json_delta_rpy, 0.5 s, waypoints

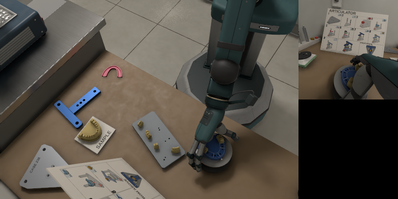R 691 79 40, 30 47 -83, 85 -53 1, 96, tips 15 -25 115, 21 117 117, 4 118 119. Camera 987 71 797, -45 -27 -85, -39 92 -9

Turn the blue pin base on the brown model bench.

{"arm": {"position": {"x": -4.6, "y": -6.1, "z": -1.9}, "rotation": {"roll": -20.9, "pitch": 12.9, "yaw": 22.3}, "thumb": {"thumb_x": 1.0, "thumb_y": 0.9, "thumb_z": 1.0}, "index": {"index_x": -0.1, "index_y": 0.4, "index_z": 0.2}, "middle": {"middle_x": 0.0, "middle_y": 0.3, "middle_z": 0.0}}}
